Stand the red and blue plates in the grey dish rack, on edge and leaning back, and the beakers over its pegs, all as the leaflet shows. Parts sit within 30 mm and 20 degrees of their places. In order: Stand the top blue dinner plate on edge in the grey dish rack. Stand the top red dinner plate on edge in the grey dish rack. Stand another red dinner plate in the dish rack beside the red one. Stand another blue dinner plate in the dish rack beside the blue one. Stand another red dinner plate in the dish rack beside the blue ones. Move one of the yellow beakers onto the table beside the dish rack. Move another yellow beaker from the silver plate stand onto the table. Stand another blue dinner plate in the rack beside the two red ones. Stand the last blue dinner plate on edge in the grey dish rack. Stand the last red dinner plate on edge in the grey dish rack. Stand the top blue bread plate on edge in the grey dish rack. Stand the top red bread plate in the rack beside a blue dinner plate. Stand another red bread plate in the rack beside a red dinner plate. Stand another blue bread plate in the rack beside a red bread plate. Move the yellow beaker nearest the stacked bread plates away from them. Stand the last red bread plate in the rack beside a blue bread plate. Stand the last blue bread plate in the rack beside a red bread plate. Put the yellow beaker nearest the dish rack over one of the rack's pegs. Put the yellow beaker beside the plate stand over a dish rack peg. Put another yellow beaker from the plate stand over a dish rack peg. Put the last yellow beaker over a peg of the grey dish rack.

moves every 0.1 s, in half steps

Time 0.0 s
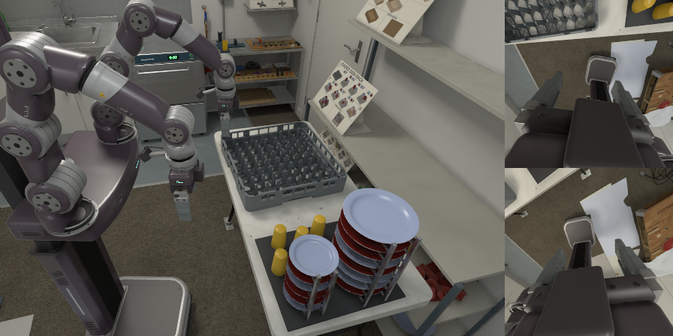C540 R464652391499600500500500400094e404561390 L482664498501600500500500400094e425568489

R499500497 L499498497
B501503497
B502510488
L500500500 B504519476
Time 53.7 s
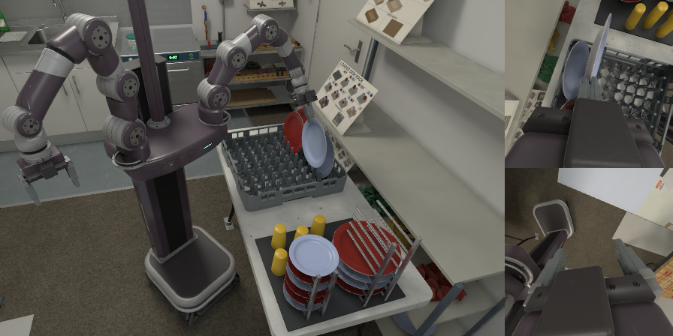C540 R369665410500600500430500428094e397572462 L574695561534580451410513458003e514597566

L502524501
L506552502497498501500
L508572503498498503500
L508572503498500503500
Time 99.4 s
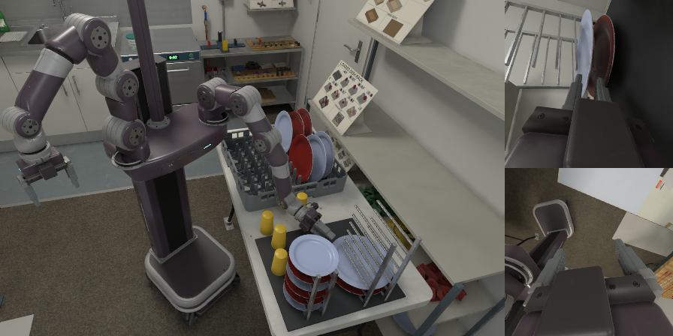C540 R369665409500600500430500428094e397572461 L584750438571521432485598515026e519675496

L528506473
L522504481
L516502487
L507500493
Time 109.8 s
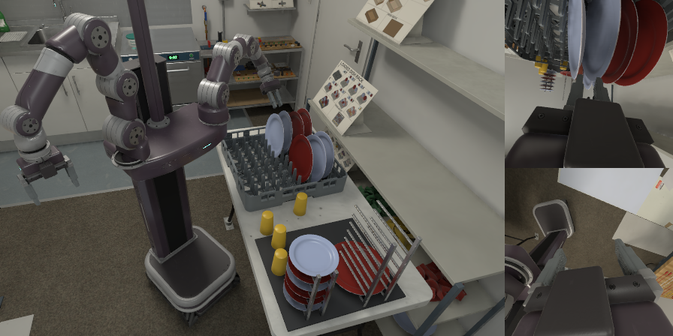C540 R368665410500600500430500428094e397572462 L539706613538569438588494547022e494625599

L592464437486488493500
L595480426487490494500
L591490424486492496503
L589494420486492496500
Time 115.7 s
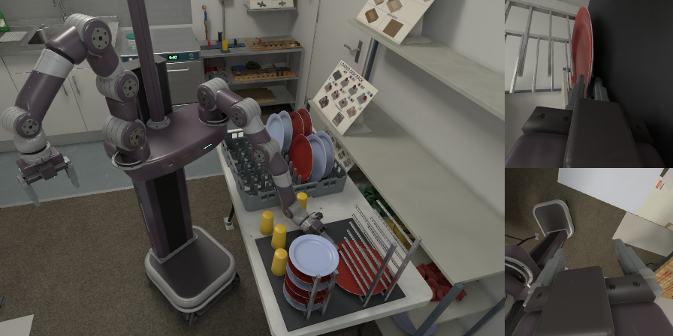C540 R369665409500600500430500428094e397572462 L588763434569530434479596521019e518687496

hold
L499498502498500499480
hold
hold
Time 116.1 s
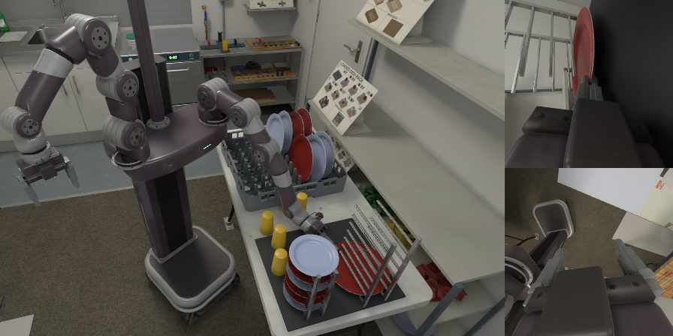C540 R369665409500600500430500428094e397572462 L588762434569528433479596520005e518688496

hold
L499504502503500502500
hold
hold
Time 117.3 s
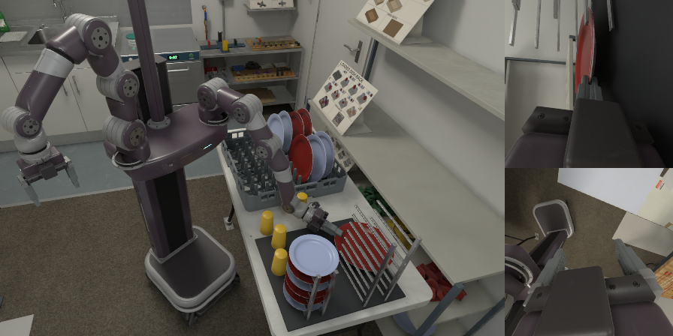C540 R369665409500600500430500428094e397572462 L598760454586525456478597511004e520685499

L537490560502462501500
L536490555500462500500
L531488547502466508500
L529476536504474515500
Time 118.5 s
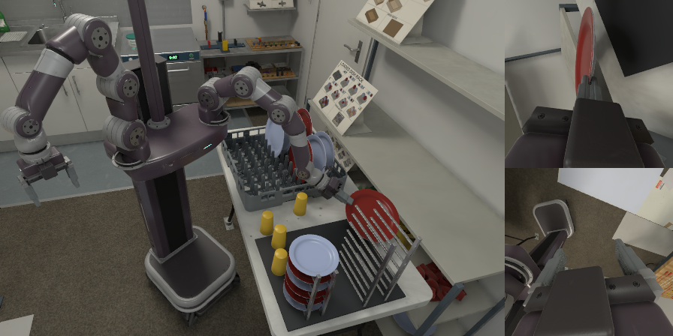C540 R369665409500600500430500428094e397572462 L608739477583545466470586542004e531650509

L488448536522532496500
L487450537522534496500
L483452539521534497500
L481452540521534497500
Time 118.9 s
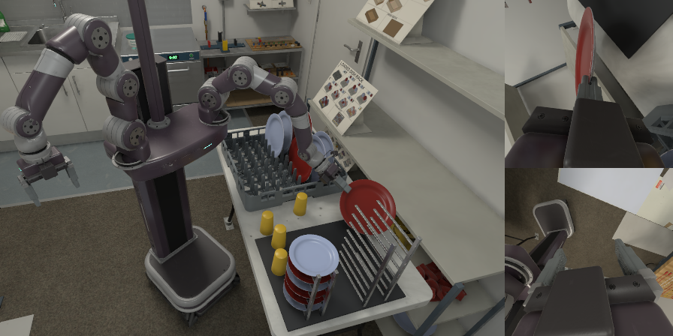C540 R369665409500600500430500428094e397572462 L605728486572552454485576563004e533637519

L477452542522532496500
L474450543523532494500
L470450545523532494500
L469448547523534494500
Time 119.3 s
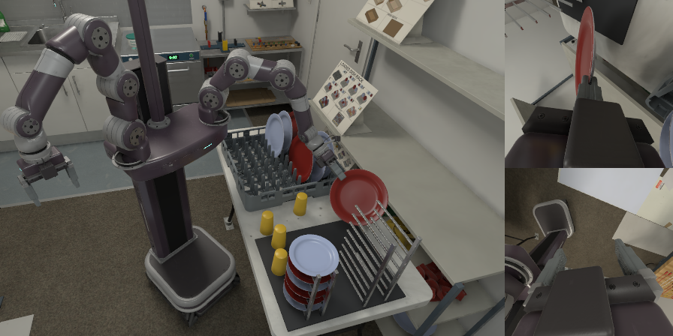C540 R369665409500600500430500428094e397572462 L600720494564558449501565576004e531625528

L468450548523534494500
L465452549523532494500
L463452548523532494500
L461452548524532492500
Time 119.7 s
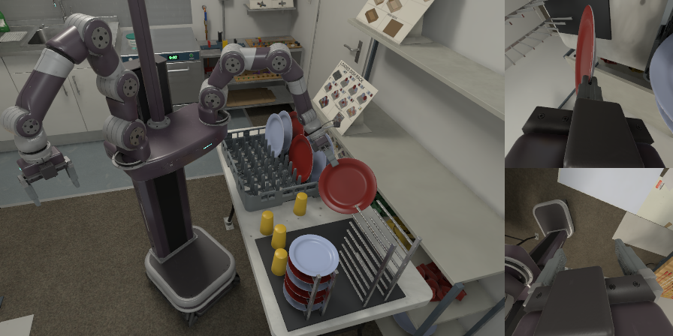C540 R369665409500600500430500428094e397572462 L592710505552566446524549584004e527613535

L460454550524532492500
L456456552524532492500
L455458554523532491500
L452460554523532491500
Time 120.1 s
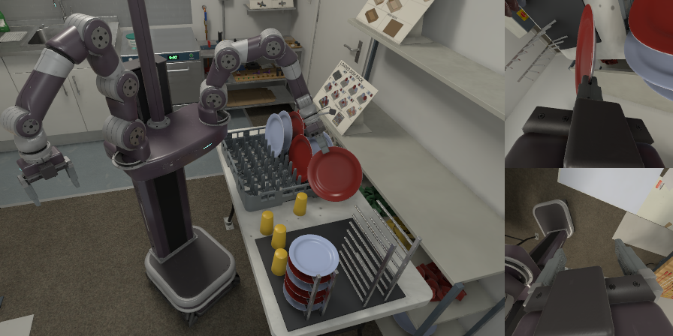C540 R369665409500600500430500428094e397572462 L583701516544573448545532583004e520602541

L449458555524532489500
L444460556524532489500
L442460558522532488500
L441462559521532490500
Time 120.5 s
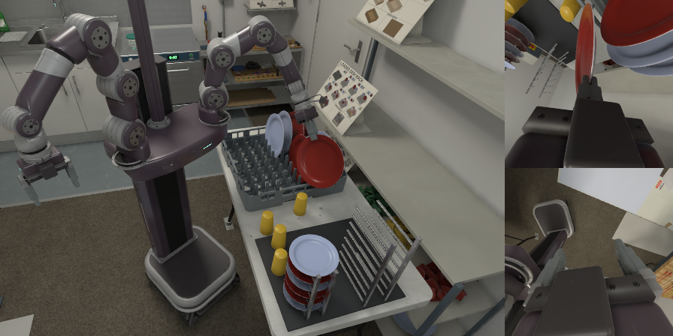C540 R369665409500600500430500428094e397572462 L571693528539578451565514575004e510593546

L440464561523532491500
L441468564525532491500
L445476564525532491500
L452484562524532492500
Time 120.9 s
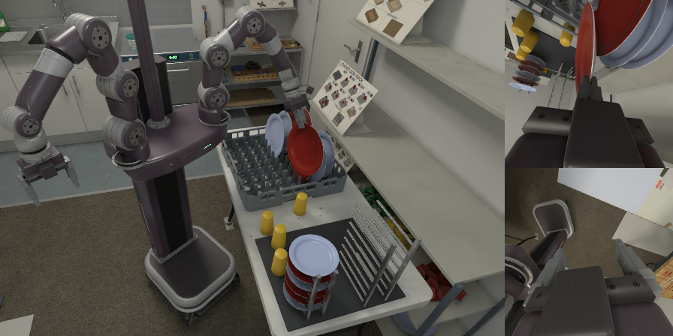C540 R369665410500600500430500428094e397572462 L559688541534584458581497559004e500586549

L457496558524532492500
L464510551523530494500
L476520537521524497500
L486522524517520499500
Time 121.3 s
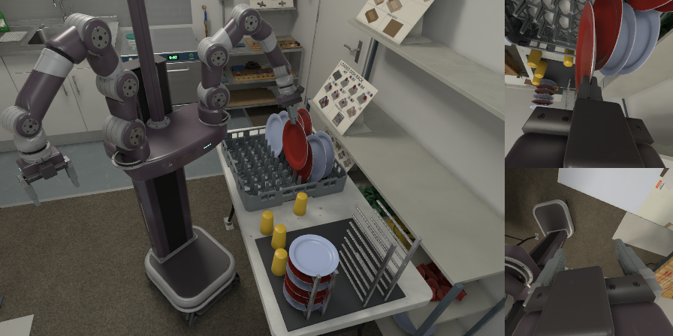C540 R369665410500600500430500428094e397572462 L553691550529589466590486541003e497585551

L492514512510512499500
L497504505
hold
hold
hold
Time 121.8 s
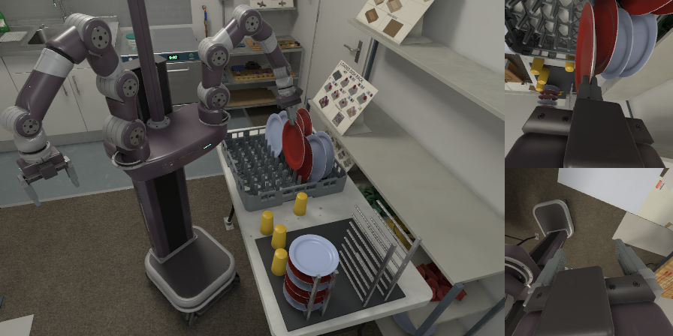C540 R369665410500600500430500428094e397572462 L552692552528590467591485538003e497586551

hold
hold
L499498497
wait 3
L495500489491500496500
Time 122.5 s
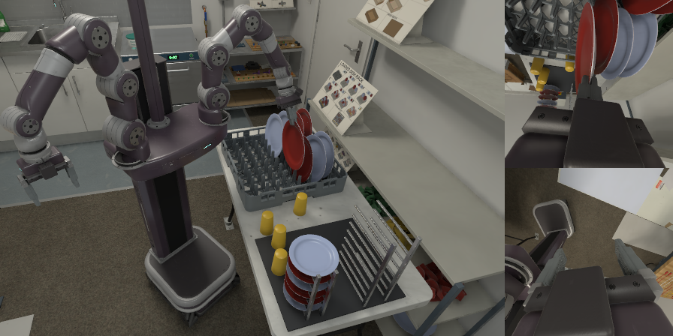C540 R369665410500600500430500428094e397572462 L552692551528590467591485538003e497585551

L493508481486502493500
L493534486489500495500
L496558495494500501500
L502570501498500503500
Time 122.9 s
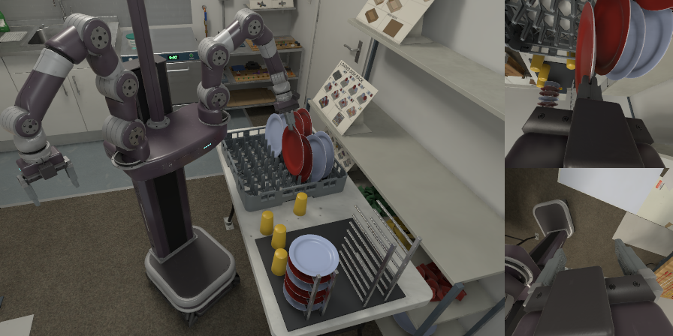C540 R368665409500600500430500428094e397572462 L551699549530587461591486539003e501591554

L506568502499500504500
L506558502498500506500
L506548502498500506500
L506534502499500504500
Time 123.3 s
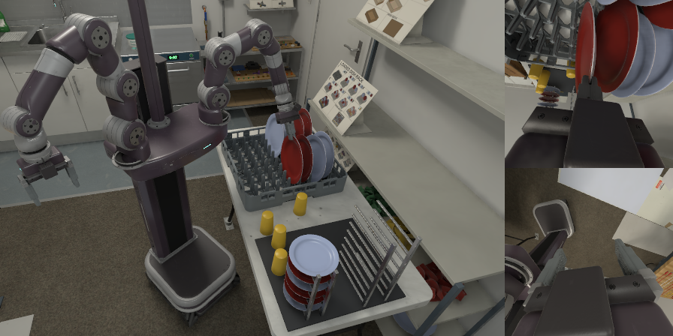C540 R369665410500600500430500428094e397572462 L553712549526587459592490538003e509600558

L504524501499500504519
L502512501
hold
hold
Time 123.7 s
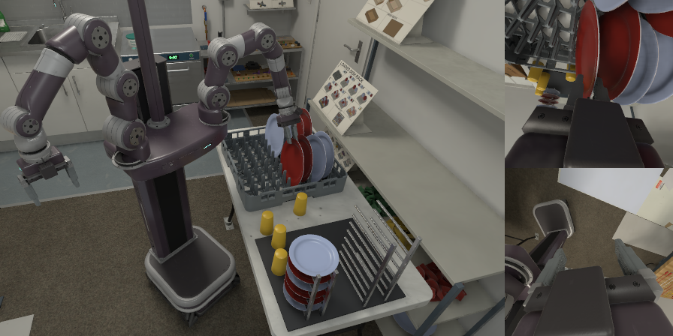C540 R369665410500600500430500428094e397572462 L553716549525588459592492538022e512603559

hold
hold
L493474510
L490450519497498501500
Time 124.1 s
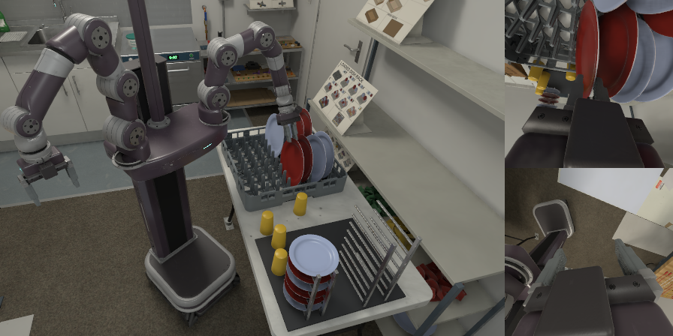C540 R369665410500600500430500428094e397572462 L553712551525588459592492539022e511601559

L494444513488494504500
L506456499476490511500
L519470479470490516500
L529480464469488518500
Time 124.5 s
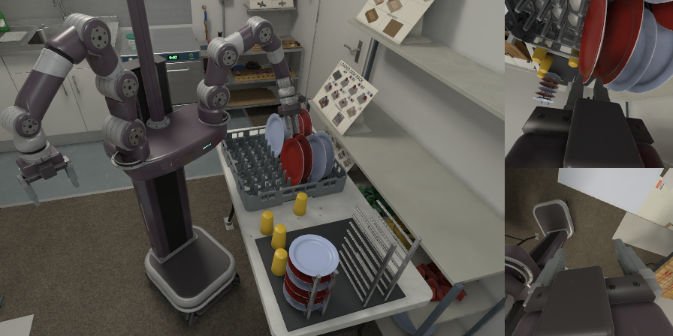C540 R368665410500600500430500428094e397572462 L554705550522583449590503544022e509598561

L535488447469488518500
L537494433466488518503
L536502421468488519500
L536510409468488519500
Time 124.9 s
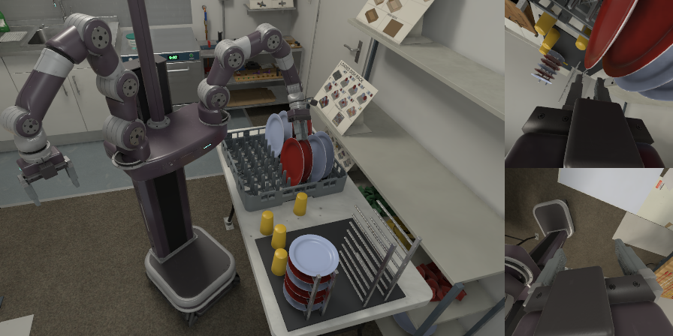C540 R369665410500600500430500428094e397572462 L561704538516573433584526549025e518603560

L532516401471486519500
L525520397472484520504
L508520395475484524500
L488518391477486528500
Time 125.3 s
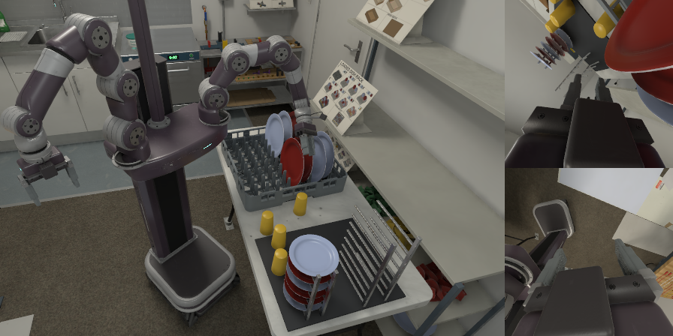C540 R369665410500600500430500428094e397572462 L567708516513561422573548549029e527612553

L474514391480488530500
L468510390482488531505
L469504391483490532500
L475498390485490531500
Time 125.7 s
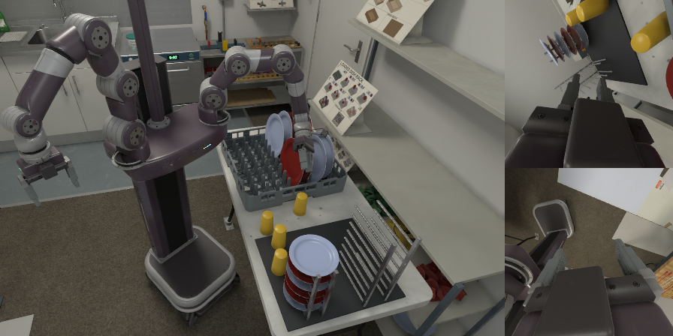C540 R369665409500600500430500428094e397572462 L561710491506552415553571546034e531616541

L479494390485490531500
L480492389484492528500
L482490390484492528500
L483490388484492528500
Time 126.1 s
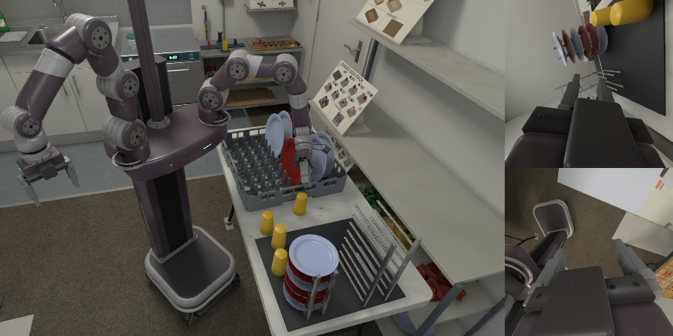C540 R369665409500600500430500428094e397572462 L558709468501543410534585541034e532619527

L483490388483490525500
L484492391483490525500
L485492392485490523500
L485494392485490523500
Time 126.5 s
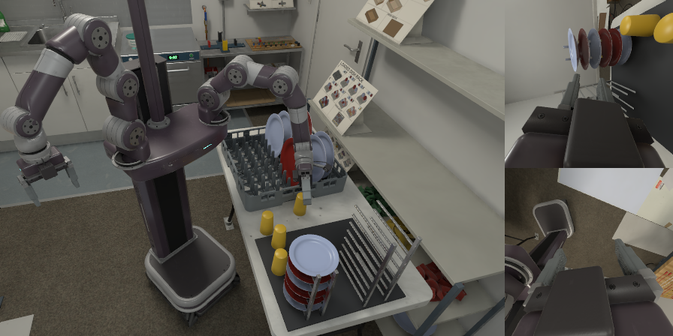C540 R369665409500600500430500428094e397572462 L555708445500533406516593533034e531624512

L487496393486490522500
L488500399487490520500
L490502414490492515500
L493504435492494512500
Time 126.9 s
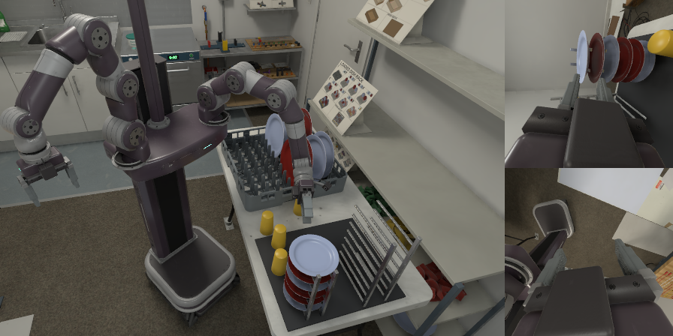C540 R369665409500600500430500428094e397572462 L553708425501525403502597525034e528630499

L495502463496496507500
hold
L499498502
hold
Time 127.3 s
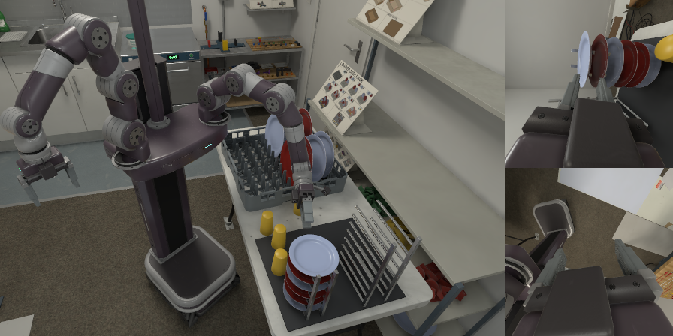C540 R369665409500600500430500428094e397572462 L553708422502524403500597524034e527632496

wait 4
L498498503
hold
hold
hold
L498502482500500500490
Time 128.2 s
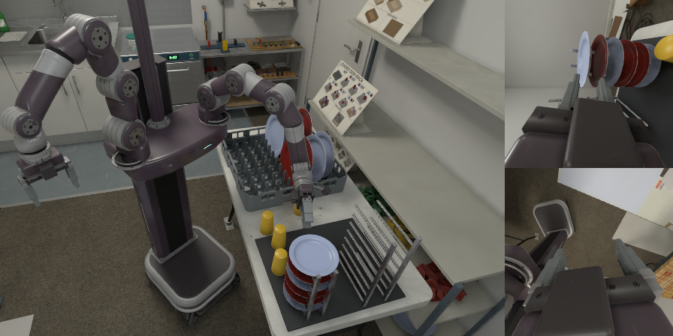C540 R369665409500600500430500428094e397572462 L553708422502524403500597524034e527632496

L499506461
L499506454
L499506461
L498506470500498500500
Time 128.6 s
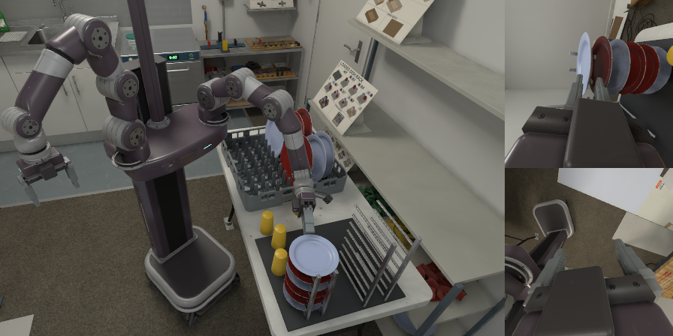C540 R369665409500600500430500428094e397572462 L552710412501524403500597524024e525636491

L500504478
L501500488
hold
hold
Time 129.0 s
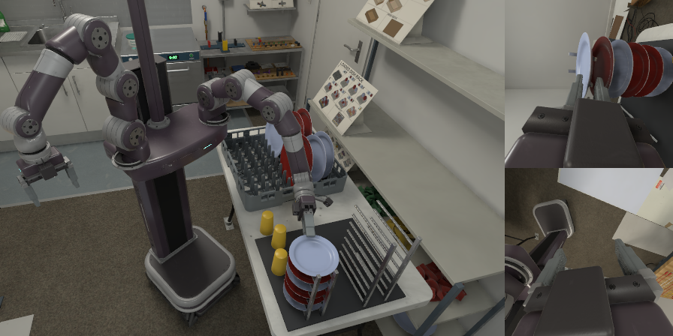C540 R369665409500600500430500428094e397572462 L553711410502524403500597524024e524637489

L499498502500500500476
hold
hold
hold
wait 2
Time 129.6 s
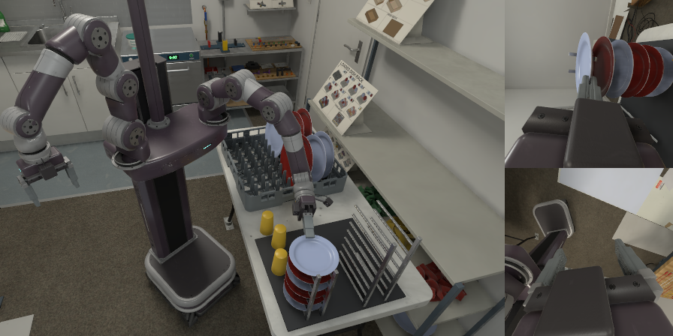C540 R369665409500600500430500428094e397572462 L553711410502524403500597524003e524637489

L497486512
L493472524
L487458542
L482454560498502499500
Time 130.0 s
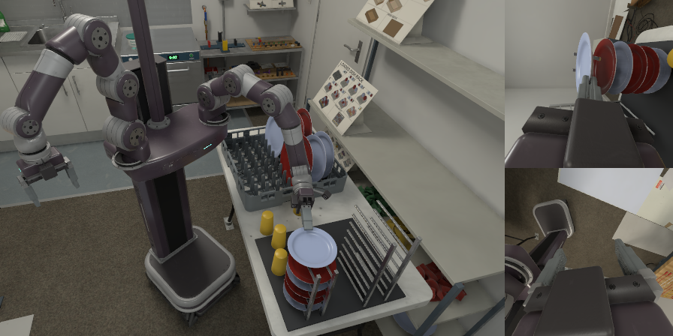C540 R369665409500600500430500428094e397572462 L551705416503525403500597525003e524631492

L479456582504506493500
L477462595512512486500
L480472607516516479500
L482482610520518477500
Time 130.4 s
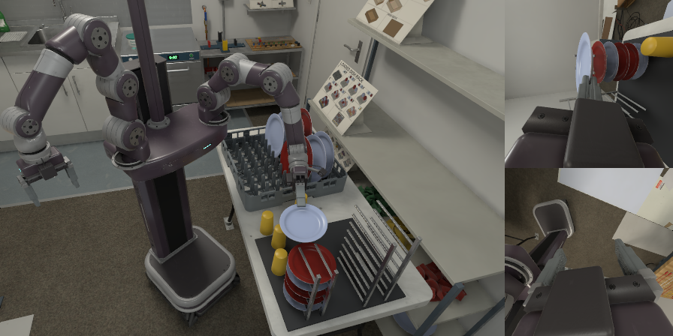C540 R369665409500600500430500428094e397572462 L547699433499532405510594532003e523618503

L484492614522516474500
L485498613525516473500
L485502613524516475500
L487504614524516475500
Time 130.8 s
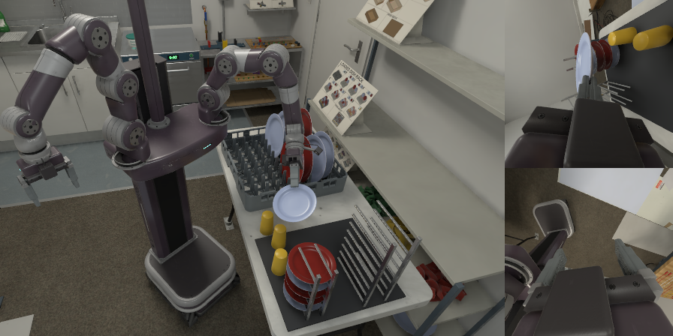C540 R369665409500600500430500428094e397572462 L544699457497548412530584545003e522607517

L489506615524516475500
L489506615525516473500
L490506613525516473500
L489506615525516473500
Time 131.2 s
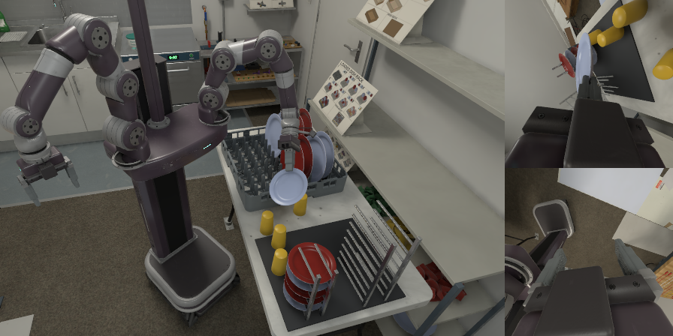C540 R369665409500600500430500428094e397572462 L542700483499564423552566554002e518600529

Re500502500 L487506614527516474500e477468552
L488506612527514474500
L488504612525514476500
L488502612525516476500
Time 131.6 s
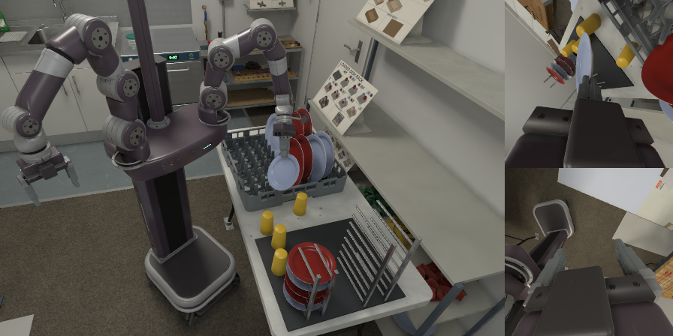C540 R369665409500600500430500428094e397572462 L539702507505576436568545558002e512594540

L488502612528516476500
L489500610528516476500
L488498612530516477500
L486498611529516478500
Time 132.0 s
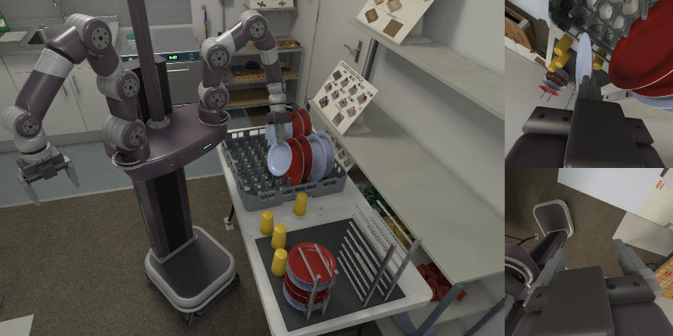C540 R369665410500600500430500428094e397572462 L537702527512585449579523557002e503589548

L486498608530514479500
L487498607530514479500
L485500605531516482500
L485502603532518485500
